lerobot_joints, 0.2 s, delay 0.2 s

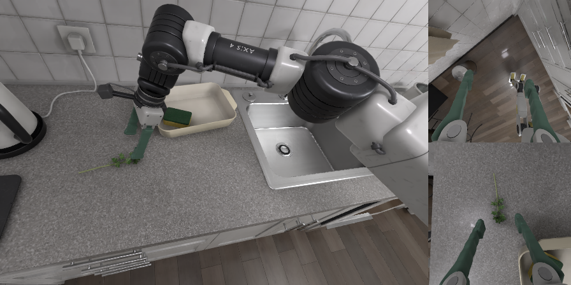R joints 129 14 -111 40 -66 30 66, 804 -212 998, 18 29 -94, 85 -53 0, 74. L joints 5 137 30 108 -71 38 138, 501 437 1157, 0 0 -100, 0 -100 0, 124. Torso joints 427. Camera 502 -7 1484, 20 -58 -79, -83 -53 18
{"right_j1.pos": 128.8, "right_j2.pos": 13.9, "right_j3.pos": -111.0, "right_j4.pos": 40.1, "right_j5.pos": -65.6, "right_j6.pos": 29.7, "right_j7.pos": 65.7, "right_grip.pos": 60, "left_j1.pos": 4.9, "left_j2.pos": 137.2, "left_j3.pos": 29.9, "left_j4.pos": 108.2, "left_j5.pos": -70.8, "left_j6.pos": 38.1, "left_j7.pos": 137.6, "left_grip.pos": 100, "t1.pos": 427.1}

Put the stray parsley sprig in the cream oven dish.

{"right_j1.pos": 126.2, "right_j2.pos": 11.3, "right_j3.pos": -112.1, "right_j4.pos": 36.1, "right_j5.pos": -63.7, "right_j6.pos": 30.4, "right_j7.pos": 65.3, "right_grip.pos": 60, "left_j1.pos": 4.8, "left_j2.pos": 137.2, "left_j3.pos": 29.8, "left_j4.pos": 108.1, "left_j5.pos": -70.8, "left_j6.pos": 38.1, "left_j7.pos": 137.5, "left_grip.pos": 100, "t1.pos": 427.0}
